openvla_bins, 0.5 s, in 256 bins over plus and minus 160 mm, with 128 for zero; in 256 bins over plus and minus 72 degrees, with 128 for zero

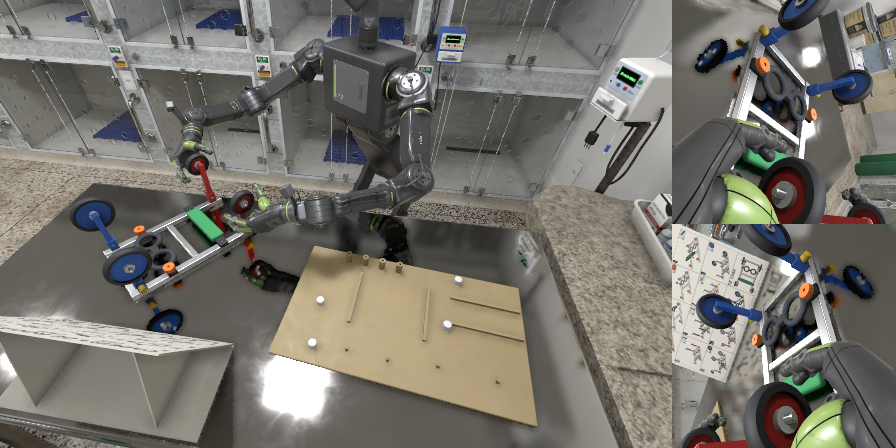R -420 -179 1034, 70 51 -51, -63 77 -10, 92, tips 15 -6 124, 24 100 126, 7 101 125, -10 41 63, -21 38 57. L -248 -57 908, -69 -50 52, 62 -78 9, 92, tips 15 7 125, 24 -100 126, 6 -100 125, -10 -40 64, -21 -39 58. Base. Camera 725, 1 -73 -69

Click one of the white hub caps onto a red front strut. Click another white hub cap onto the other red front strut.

113 115 137 130 127 130 244 128 128 128 128 128 128 128 128 128 128 127 130 128 128 129 144 138 118 125 129 127 245 128 128 128 128 128 128 128 128 128 128 128 129 128 128 129 128 128 128
